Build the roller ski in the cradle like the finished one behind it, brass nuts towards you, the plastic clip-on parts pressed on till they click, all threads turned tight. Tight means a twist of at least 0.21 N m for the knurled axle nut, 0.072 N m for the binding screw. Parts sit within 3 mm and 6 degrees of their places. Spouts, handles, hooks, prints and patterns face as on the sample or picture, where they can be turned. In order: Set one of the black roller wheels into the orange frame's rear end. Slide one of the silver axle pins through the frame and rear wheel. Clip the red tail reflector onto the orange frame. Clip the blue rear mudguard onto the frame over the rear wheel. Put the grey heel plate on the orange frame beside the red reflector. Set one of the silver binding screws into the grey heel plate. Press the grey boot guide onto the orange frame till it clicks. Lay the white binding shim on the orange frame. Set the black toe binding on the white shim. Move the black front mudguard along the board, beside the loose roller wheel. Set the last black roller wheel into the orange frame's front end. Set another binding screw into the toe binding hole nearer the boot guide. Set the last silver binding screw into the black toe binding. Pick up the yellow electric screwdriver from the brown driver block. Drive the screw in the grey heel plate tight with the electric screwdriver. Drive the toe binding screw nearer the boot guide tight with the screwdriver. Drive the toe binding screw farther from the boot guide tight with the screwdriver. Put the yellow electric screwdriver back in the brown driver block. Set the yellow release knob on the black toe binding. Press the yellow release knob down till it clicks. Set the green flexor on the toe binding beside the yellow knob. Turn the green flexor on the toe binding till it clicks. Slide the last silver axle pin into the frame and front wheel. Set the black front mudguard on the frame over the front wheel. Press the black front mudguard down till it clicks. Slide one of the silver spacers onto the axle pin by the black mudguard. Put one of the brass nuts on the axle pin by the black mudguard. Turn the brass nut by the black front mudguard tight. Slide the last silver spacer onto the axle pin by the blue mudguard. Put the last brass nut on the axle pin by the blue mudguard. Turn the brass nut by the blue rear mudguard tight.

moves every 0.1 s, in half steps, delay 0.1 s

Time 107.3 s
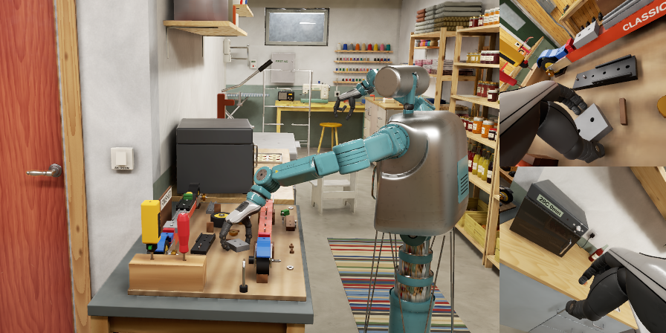C512 R608568857483598505406482530021t515522625i515572626m506544574e702560862 L493645642500600500583500556064t515493624i524414625m506413625e576571625

Lt500496500i500503500m500503500
Lt500494500i500505500m500505500
Li500505500
Lt500495500i500505500m500505500
Lt499496500i500505500m500505500
Lt499496500i500505500m500505500
Lt500496500i500505500m500505500
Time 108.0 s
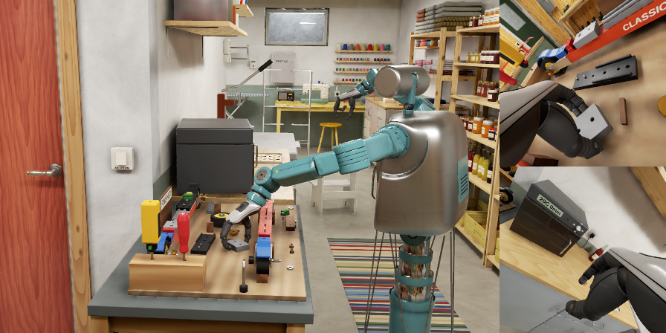C512 R608568857483598505406482530021t515522625i515572626m506544574e702560862 L493645642500600500583500556051t516486624i524420625m506420625e576571625

Lt500496500i500505500m500505500
Lt500501500i500500501m500502500
Lt500494499i500502500m500502499
Lt501486498i499505499m500505498
Lt501480496i499509498m500508498
hold
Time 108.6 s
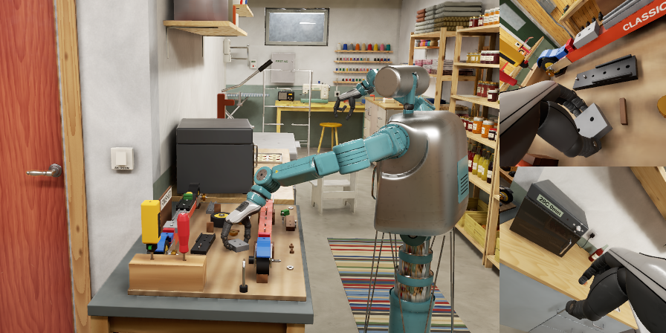C512 R608568857483598505406482530021t515522625i515572626m506544574e702560862 L493645641500600500583500556045t515483624i524424626m506424625e576571625

Lt501481496i499510498m500510498
hold
hold
L500492500
L500480500500502500500
L500458500500504500500
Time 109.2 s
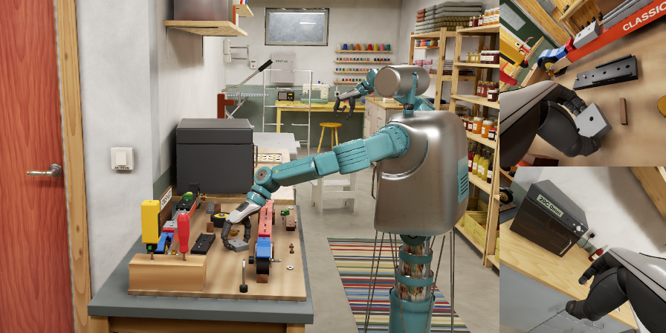C512 R608568857483598505406482530021t515522625i515572626m506544574e702560862 L493644642500600500583500556043t515482624i524425625m507424625e576571625

L502440501500508500500
L506426496500518500500
L516422490500528500500e544484476
L535436478500534500500
L554454469500536500500
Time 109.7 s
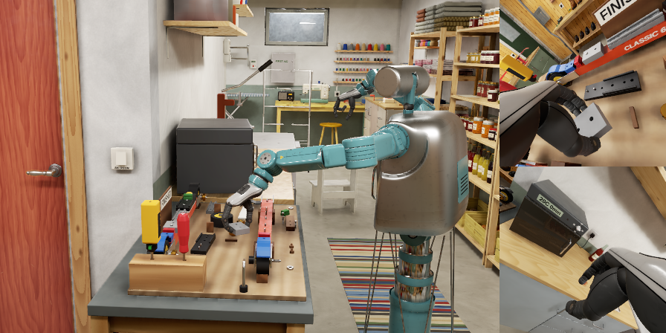C512 R608568857483598505406482530021t515522625i515572626m506544574e702560862 L494629641500600500589500545043t515482624i524425625m507424625e582567621

L561470463500538500500
L557482466500538500500
L550488468500538500500
L545492473501536498500
L534500480501528498500
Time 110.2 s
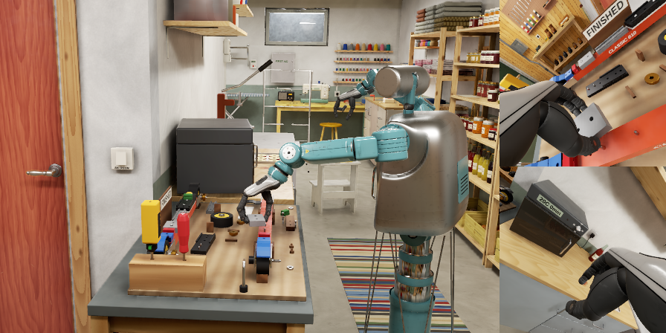C512 R608568857483598505406482530021t515522625i515572626m506544574e702560862 L508621632500600499599501512043t515482624i524425625m507424625e602561615

L523510487500520500500
L511516493500512500500
L503514497
L501508498
hold
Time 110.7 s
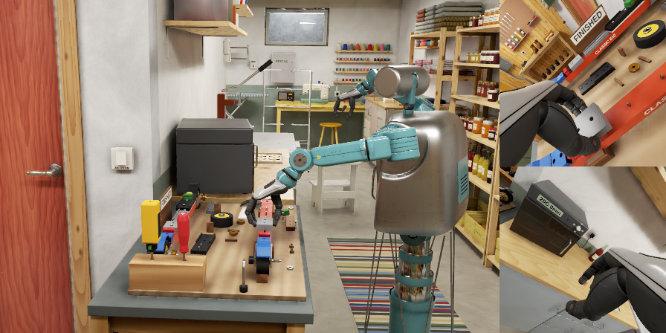C512 R608568857483598505406482530021t515522625i515572626m506544574e702560862 L514623629500600500600500496043t515482624i524425625m507424625e608560614

L500500500
hold
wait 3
L500502500498498499500
L502504501
L501506503
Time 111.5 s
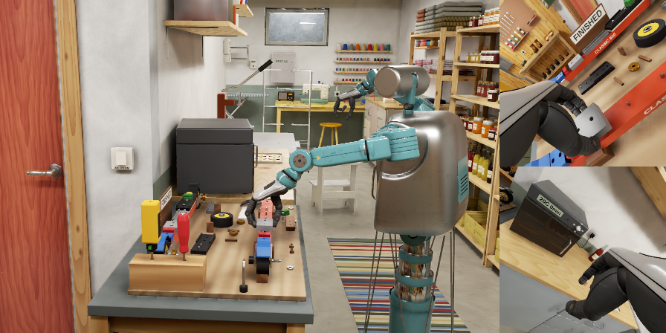C512 R608568857483598505406482530021t515522625i515572626m506544574e702560862 L514624629500600499600500497043t515482624i524425625m507424625e607560614

L500510500
L500514500499500502500
L500514500
L500514500
L500514500
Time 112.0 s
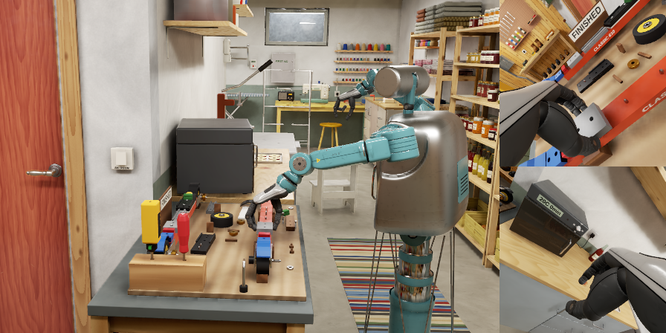C512 R608568857483598505406482530021t515522625i515572626m506544574e702560862 L514626629499600499600501497043t515482624i524425625m507424625e607560614

L500510500
L500506500
Lt502482497m499510497
hold
hold
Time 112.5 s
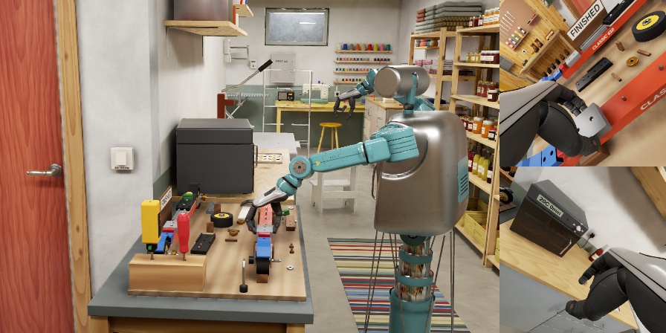C512 R609568857483598505406482530021t515522625i515572626m506544574e702560862 L514628629499600499600501497043t515482624i524425625m507424625e607560614

Lt501490499i500505500m500505499
Lt500499500i500499500m501500500
Lt500501500m500499500
Lt500501500i500498500m500498500
Lt500502500i500498500m500498500
Lt500502500i500497500m500497500
Lt500506500i500494500m500494500
Lt500505500i500495500m500495500
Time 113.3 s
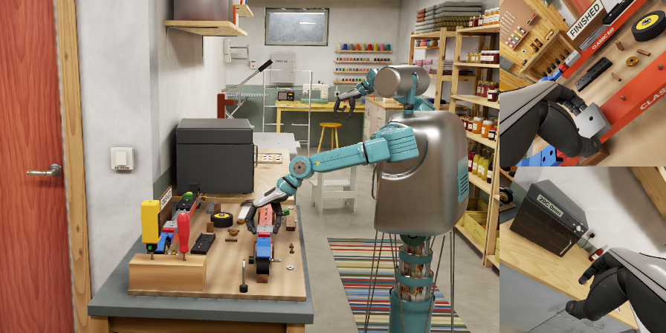C512 R608568857483598505406482530021t515522625i515572626m506544574e702560862 L514629629499600499600501497049t515485624i524422625m507421625e606560614

hold
hold
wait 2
L500492500
L499482502
L501470509500504500500
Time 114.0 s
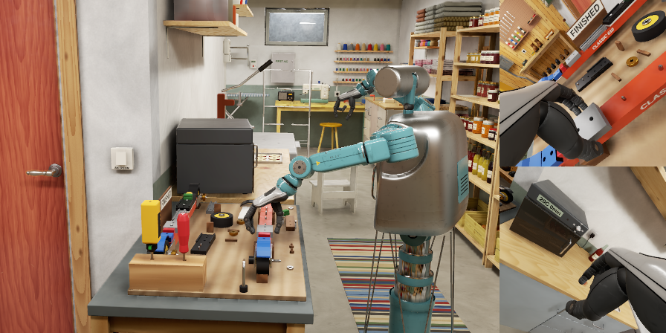C512 R608568857483598505406482530021t515522625i515572626m506544574e702560862 L514628629499600499600501497058t515490624i524417625m507417625e607560614

L506464521500510500500t500496500i500503500m500503500
L509472543498520499500t500490500i500508500m500508500e509504499
L513486563497530501500t500487500i500512500m500512500
L517496577497536501500t500488500i500512500m500512500
L518500580499538502500t500490500i500512500m500512500
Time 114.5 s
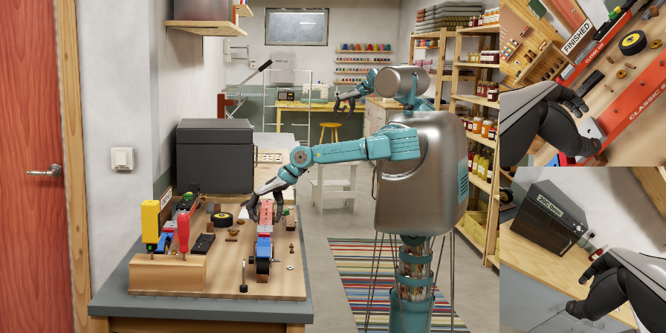C512 R609568857483598505406482530021t515522625i515572626m506544574e702560862 L516622637499600498599501483044t515482624i524424625m507423625e608560614

L519502582499538502500t500491500i500505500m500505500
L519502582497538501500t500497500i500506500m500505500
L519500582497540501500t500496500m500503500
L519500582499540502500t501498499
L519502582499538502500t501492498i499505499m499505499e474514502
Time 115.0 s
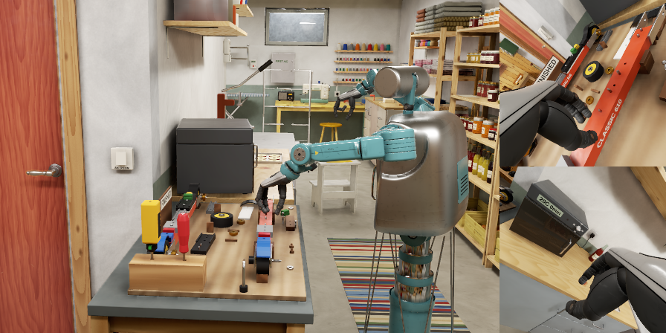C512 R608568857483598505406482530021t515522625i515572626m506544574e702560862 L521622659496600496587501450022t515472625i524436626m507435625e605561614

L517502582497538501500t500499500i500501500m500501500e467514504
L517502582497538501500t500494499i499503499m500503499e462514507
L519502582497540501500t499503501i500498500m500499500
L519500582499540502500
L520502580499538502500
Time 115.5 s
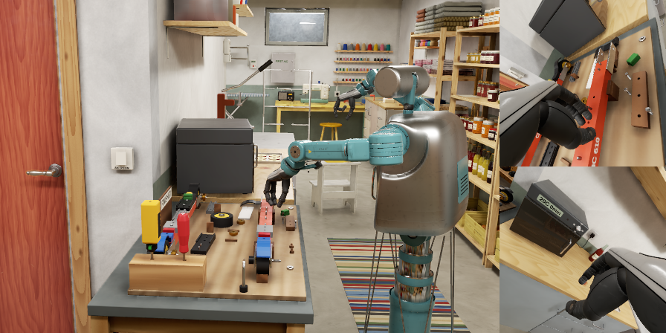C512 R608568857483598505406482530021t515522625i515572626m506544574e702560862 L525622680493600496564501423013t515466624i523439625m506438625e597564616

L520502580499538502500
L519500582497538501500
L519500582497538501500
L518504580497538501500
L515512570499534502500
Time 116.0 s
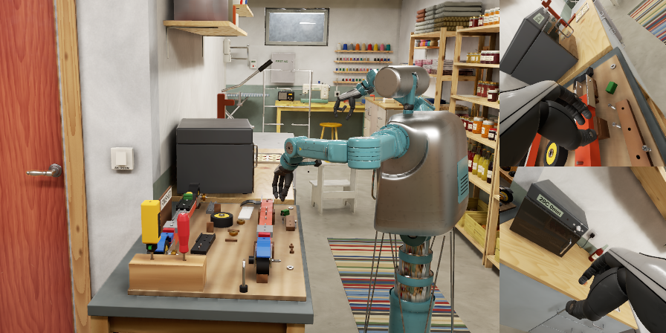C512 R608568857483598506406482530021t515522625i515572626m506544574e702560862 L531622702490599497533501406018t515470624i523437625m506437625e582568621

L512522559499528502500
L509536537499518502500
L505546516500508500500
L501538504
L500524500
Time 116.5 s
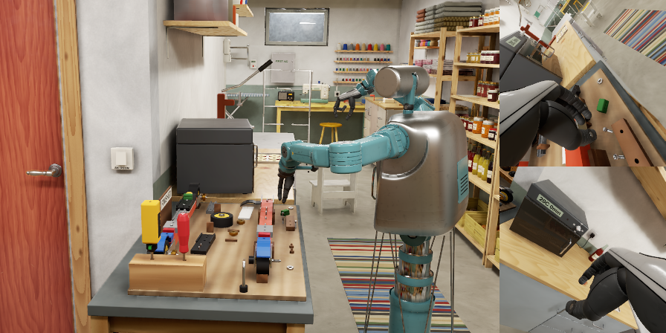C512 R608568857483598505406482530021t515522625i515572626m506544574e702560862 L534629715488599498512500401018t515470624i523437625m506437625e572572628

hold
hold
hold
L501506498
L501512498
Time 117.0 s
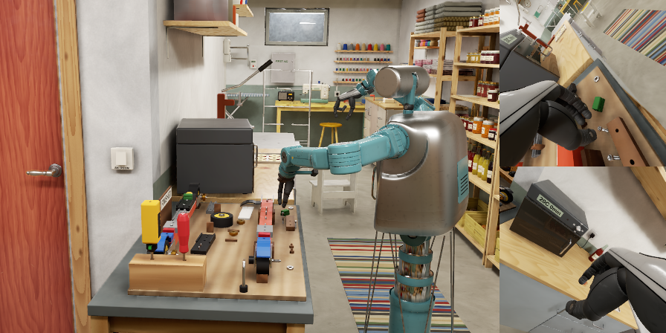C512 R608568857483598505406482530021t515522625i515572626m506544574e702560862 L534632715488599498513500401018t515470624i523437625m506437625e571573628

L501520498499502502500
L501526498
L501530498
L500528500
L502522501
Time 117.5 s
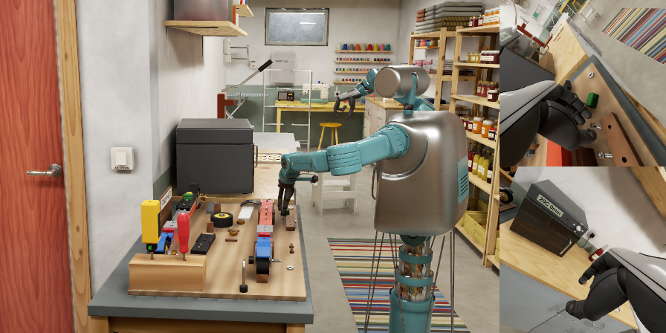C512 R608568857483598505406482530021t515522625i515572626m506544574e702560862 L534639714487599498512500401018t515470624i523437625m506437625e571574628

L500514500
L500506500
hold
hold
Lt500497500i500502500m500502500
Lt500495500i500504500m500504500
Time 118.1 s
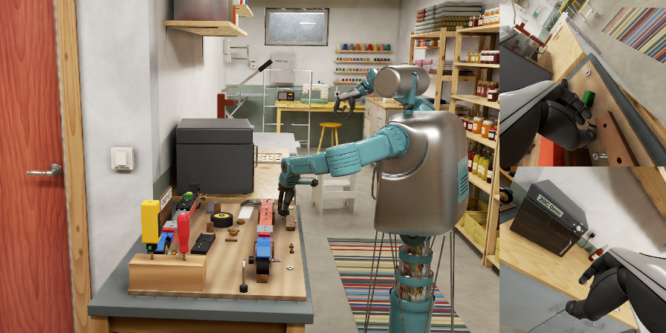C512 R608568857483598505406482530021t515522625i515572626m506544574e702560862 L534641714487599498512500401018t515470624i523437625m506437625e571574629

hold
Lt500495500i500504500m500504500
Lt500496500i500504500m500504500
Lt500496500i500504500m500504500
Lt500496500i500504500m500504500
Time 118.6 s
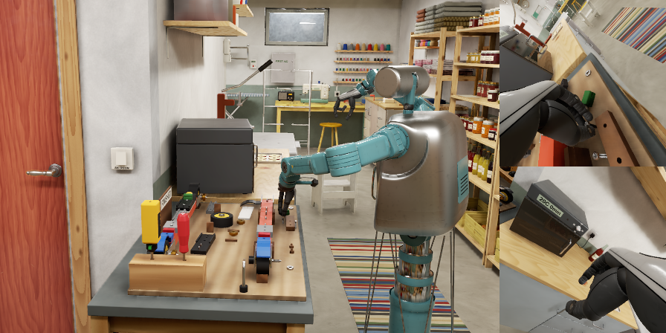C512 R608568857483598505406482530021t515522625i515572626m506544574e702560862 L534641714487599498512500401006t515463624i524443625m506443625e571574629

Lt500496500i500505500m500504500
Lt500501500i500505500m501500500
Lt500497499i500501500m500500499
Li500499499m500500499
hold
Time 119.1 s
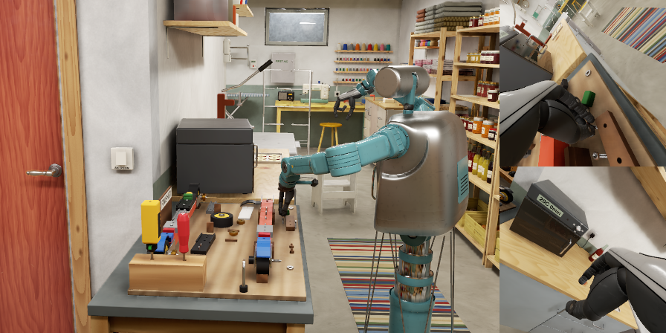C512 R608568857483598505406482530021t515522625i515572626m506544574e702560862 L534641714487599498512500401002t515462625i524446626m507445625e571574629

Lt501497499
Lt501497499i499502500m500502500
hold
hold
L500498500
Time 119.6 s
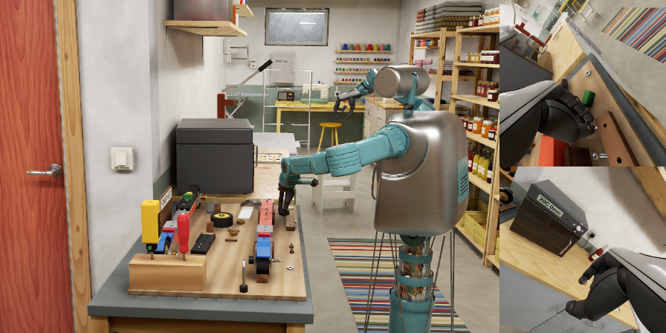C512 R608568857483598505406482530021t515522625i515572626m506544574e702560862 L534641714487599498512500401001t515461624i524445626m506445625e571574629

L500494500
L500486500
L500480500
L500478500
L500476500
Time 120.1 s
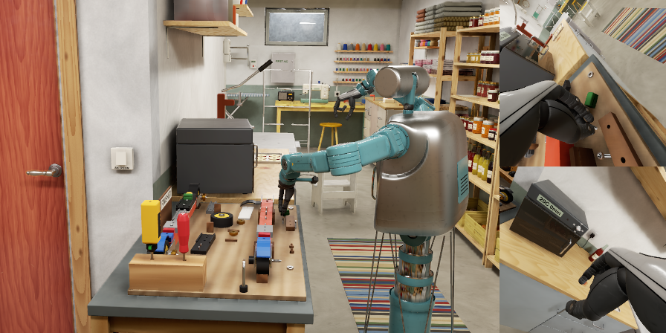C512 R608568857483598505406482530021t515522625i515572626m506544574e702560862 L534638714487599498512500401001t515461624i524445626m506445625e571574628

L500468500
L499462496
L495458477500498500500
L490458459500494500500
L485468436500492500500
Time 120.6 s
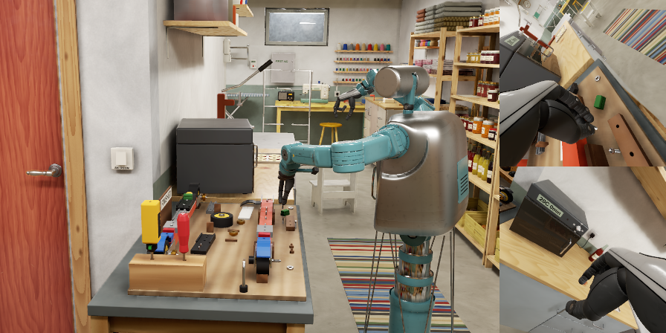C512 R608568857483598505406482530021t515522625i515572626m506544574e702560862 L533629711487599498513500401001t515461624i524445626m506445625e573572627

L483480418501492498500e555482467
L481486412501490498500e556490470
L481486412500490500500e555490474
L481486410500490500500
L479486409498490499500
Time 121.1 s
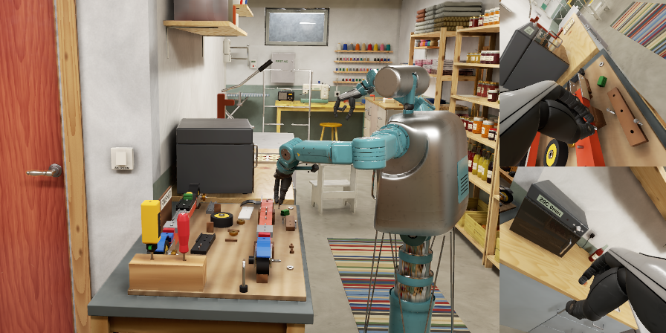C512 R608568857483598505406482530021t515522625i515572626m506544574e702560862 L528623690488599498521500402001t515461624i524445626m506445625e587567619

L479486411498490499500
L480486413500490500500
L482486414500490500500
L481486416498490499500
L481488418498490499500
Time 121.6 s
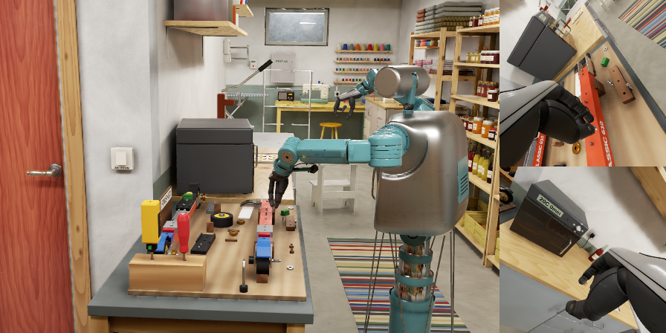C512 R609568857483598505406482530021t515522625i515572626m506544574e702560862 L523619666488599497530500405001t515461624i524445626m506445625e597565616

L480488420499492502500
L483488418499492502500
L483486418500490500500
L482488420498490499500
L481488422498490499500
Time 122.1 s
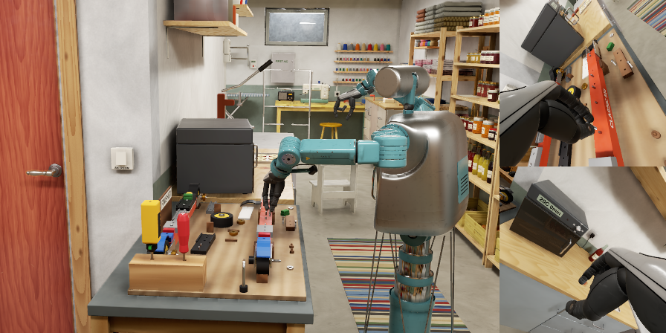C512 R609568857483598505406482530021t515522625i515572626m506544574e702560862 L519616645488599496538501407001t515461624i524445626m506445625e600565615

L483488423498492499500
L483490423500492500500
L485498436500492500500
L490508455
L495514477
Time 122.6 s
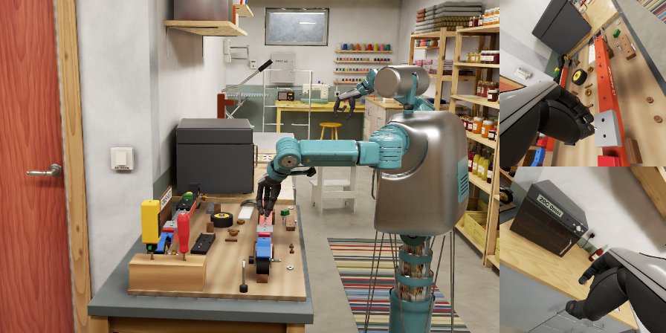C512 R608568857483598505406482530021t515522625i515572626m506544574e702560862 L514614626489599495544501410001t515461624i524445626m506445625e597566616

L499514491
hold
hold
hold
L500502500501498498500
L501506498505498497500
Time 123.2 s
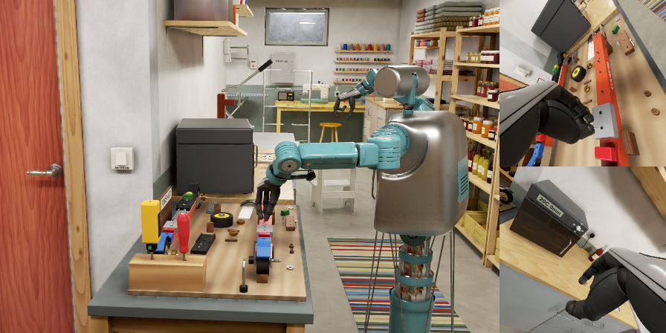C512 R608568857483598505406482530021t515522625i515572626m506544574e702560862 L514616624489599495544500410001t515461624i524445626m506445625e596567616

L503510499508500496500t499498499i500502499
L503510499510500495500
L503508499510500495500
L503506499
L502504501503500499500
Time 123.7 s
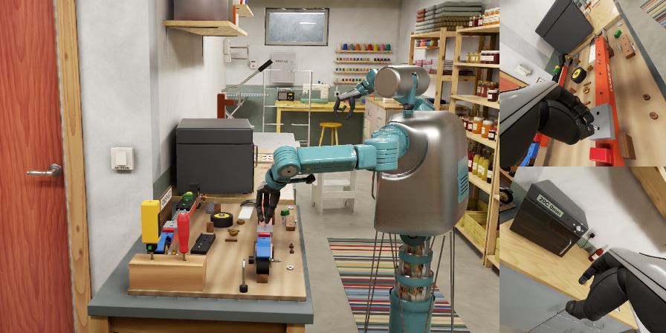C512 R608568857483598505406482530021t515522625i515572626m506544574e702560862 L515618624493600501545505411001t515461624i524445625m506445625e594568616

hold
L500500500
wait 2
L500502500
hold
L497504501t501497500
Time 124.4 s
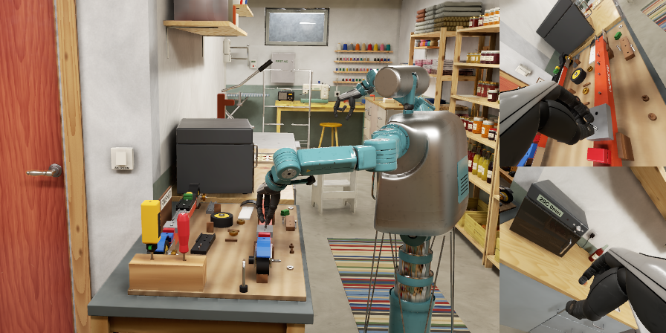C512 R608568857483598505406482530021t515522625i515572626m506544574e702560862 L515619624493600503545505411001t514461624i524445625m506445625e594568616

L497506503
L495506503
L495506503
hold
L500504500
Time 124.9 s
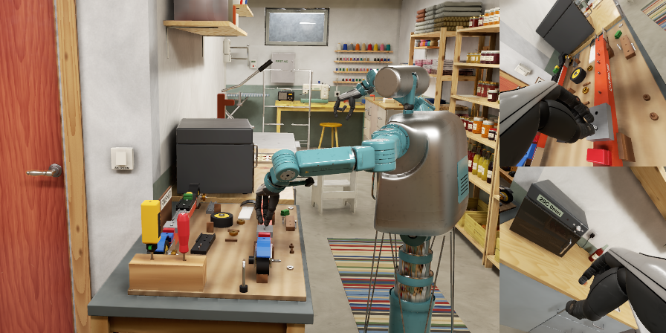C512 R608568857483598505406482530021t515522625i515572626m506544574e702560862 L514620625493600503545505411001t515461625i524445625m506445625e593568617

hold
L500504500
L502504501
L503502499
hold
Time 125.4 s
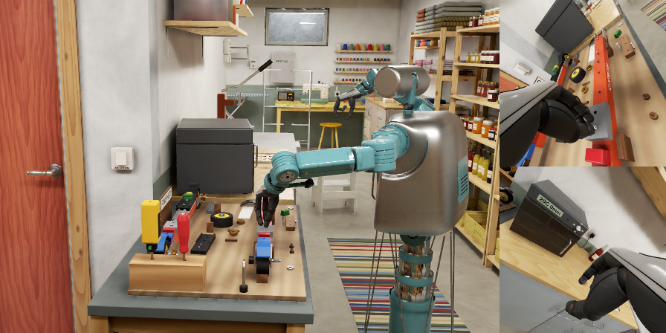C512 R608568857483598505406482530021t515522625i515572626m506544574e702560862 L514621625493600503545505411001t515461625i524445625m506445625e593569617

hold
hold
L500502500
L500504500
L500506500
L500508500
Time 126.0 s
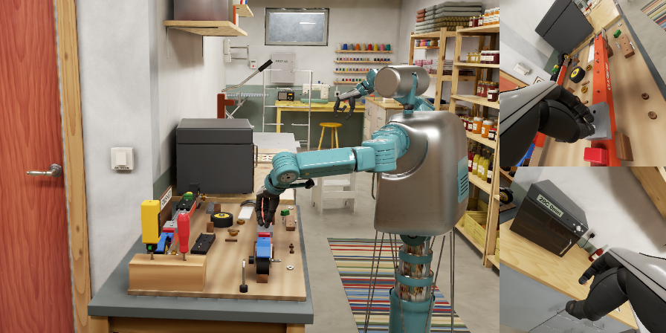C512 R608568857483598505406482530021t515522625i515572626m506544574e702560862 L514622624493600503545505411001t515461625i524445625m506445625e593569617

L500510500
L499508502
L499506502
L500504500
hold
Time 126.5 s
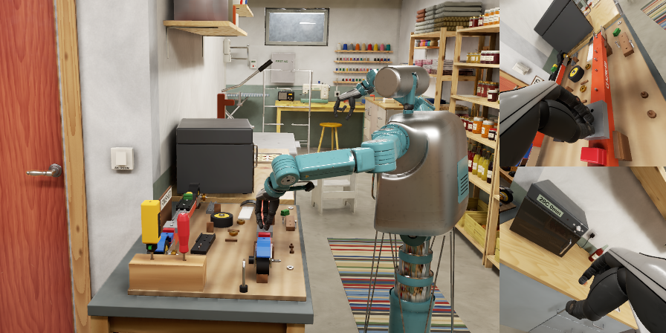C512 R608568857483598505406482530021t515522625i515572626m506544574e702560862 L514624625493600503545505411001t515461625i524445625m506445625e593569617

hold
hold
Lt501499500i500501500
Lt499500500i500501500m500501500
Lt500501500i500499500m500499500
Lt500502500i500498500m500498500
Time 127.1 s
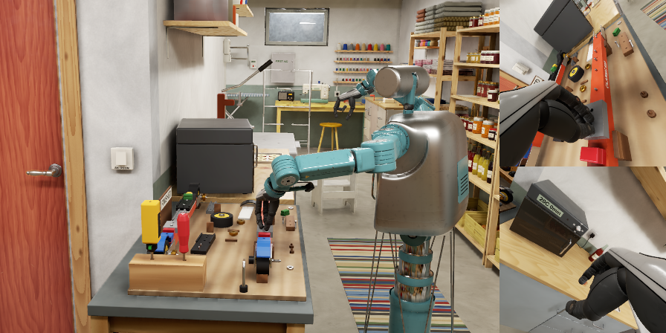C512 R608568857483598505406482530021t515522625i515572626m506544574e702560862 L514624625493600503545505411001t515461625i524445626m506445625e593569617

Lt500503500i500497500m500497500
Lt500504500i500497500m500496500
Lt500509500i500493500m500492500
Lt500509500m500494500
Lt500509499
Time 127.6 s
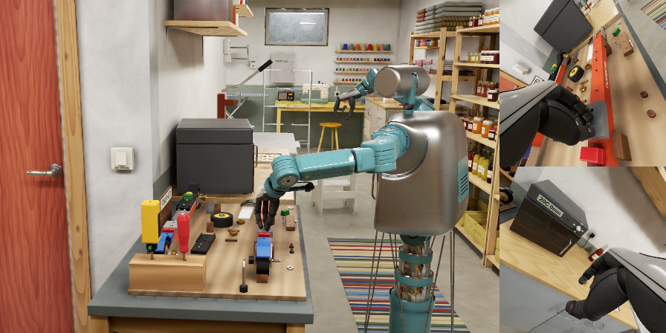C512 R608568857483598505406482530021t515522625i515572626m506544574e702560862 L514624625493600503545505411010t515465625i524441626m506440625e593569617

hold
Lt500501500
Lt500498501
L500492500t500497501
L500478500t500497500
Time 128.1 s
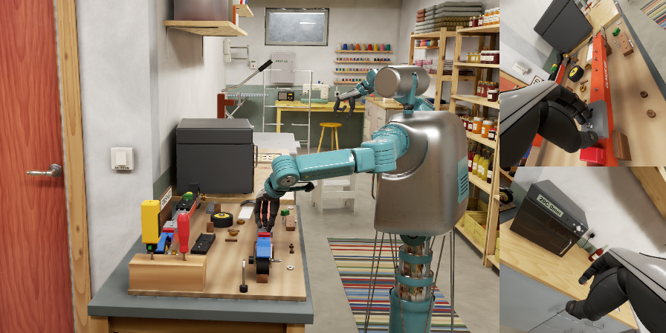C512 R608568857483598505406482530021t515522625i515572626m506544574e702560862 L514624624493600503545505411021t515473624i524436626m506436626e593569617

L500468500
L500464500
L500472500
hold
hold
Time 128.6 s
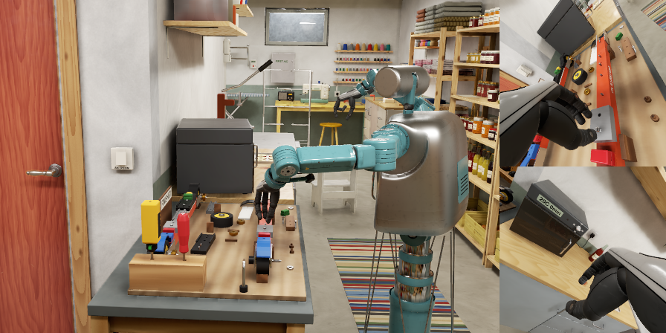C512 R609568857483598505406482530021t515522625i515572626m506544574e702560862 L514617624493600503545505411018t515470624i524436626m506436626e594568616

hold
L500500500t500501500i499498500m500501499
Lt500510502i499488502m499508494
Lt500525502i496473502m499519476
Lt500536500i493464499m499518462
Lt500534497i493470496m501510460
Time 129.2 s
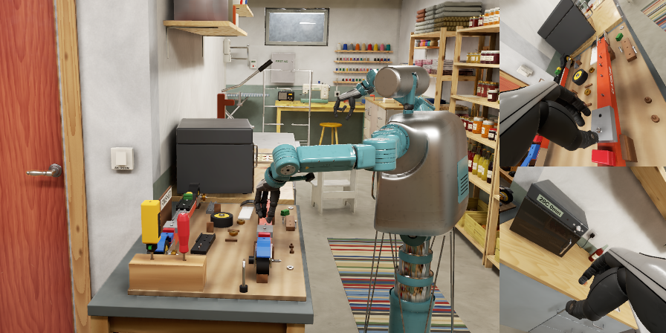C512 R608568857483598505406482530021t515522625i515572626m506544574e702560862 L514617624493600503545505411029t515478626i523425628m505445618e594568616

Li494483495m501503474
hold
Lm500501494
Lm500500496
L498500508500498500500t500495501i500505500
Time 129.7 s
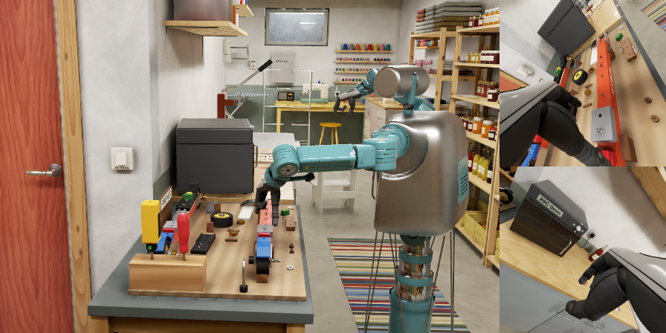C512 R608568857483598505406482530021t515522625i515572626m506544574e702560862 L514617624493600503545505411069t515512623i515399625m506457577e594568616

L491502522500494500500t500489501i500510500
L481506544500490500500t500487501i500510500
L471510570502482501500t500487500
L464512591503478499500t500488500i500506499
L458512602502474501500t500487500i500510500
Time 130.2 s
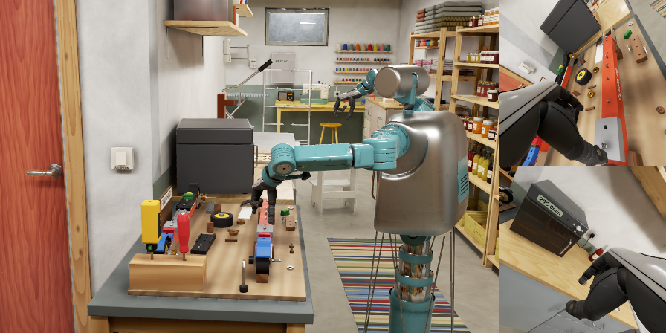C512 R609568857483598505406482530021t515522625i515572626m506544574e702560862 L511618633493600502552506415051t515499624i515410626m506457574e594567617

L458514604502474501500t500487500i500511500
L458512604502474501500t500489500i500511500
L459512605502474501500t500498500i500502500m500500499
L459512605502474501500i500502500m500499500
L458514604504474501500t500498500i500503500m500500501
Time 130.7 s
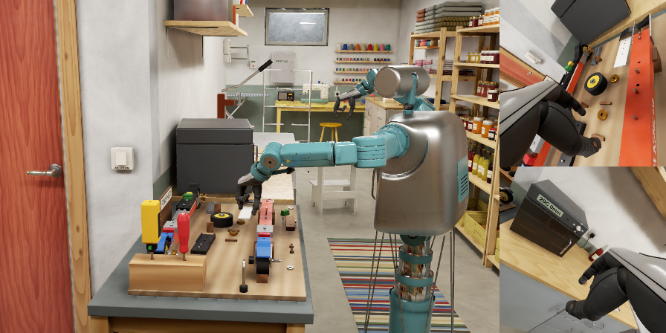C512 R608568857483598506406482530021t515522625i515572626m506544574e702560862 L500621660493600502570506429028t515483624i515423626m506457574e586567620

L458514602504474501500m500500501
L459512598502474501500t500499500i500502500
L464512591502476501500t500498500i500504500m500500498
L466512586502478501500i500501500m500500499
L468510580502478501500
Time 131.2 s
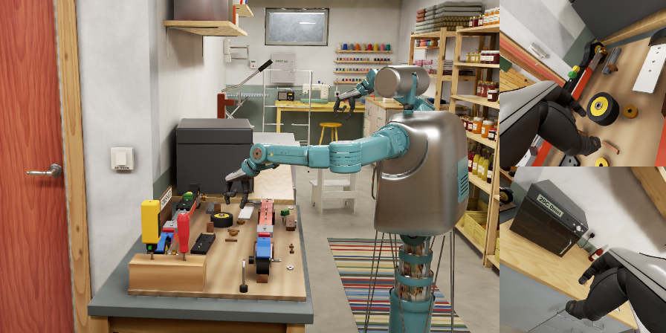C512 R608568857483598506406482530021t515522625i515572626m506544574e702560862 L489625687493600502584507447027t515482624i515425626m506457574e570573629

L466508577502478501500i500499500m500500501e446522556
L466510577501480503500e449518559
L468508578499480502500e452516562
L471510577500480500500
L468510578502480501500
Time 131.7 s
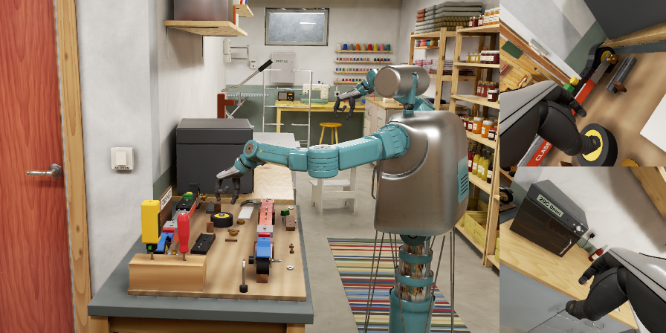C512 R609568857483598506406482530021t515522625i515572626m506544574e702560862 L480627708492600501593508464025t515481624i515426626m506457574e556579644

L468512578502480501500
L468510578502480501500
L468508578502482501500
L469510576499482502500
L471512577499480502500
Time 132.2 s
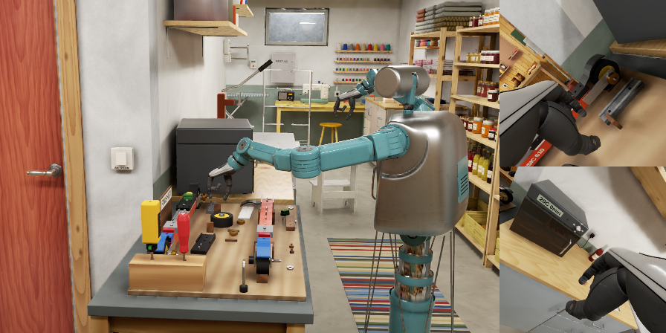C512 R608568857483598506406482530021t515522625i515572626m506544574e702560862 L472630728492600502598508481025t515481624i515426626m506457574e546584666

L474514567500482500500
L478518554502486501500
L485520533501492503500
L495520515
L499514504
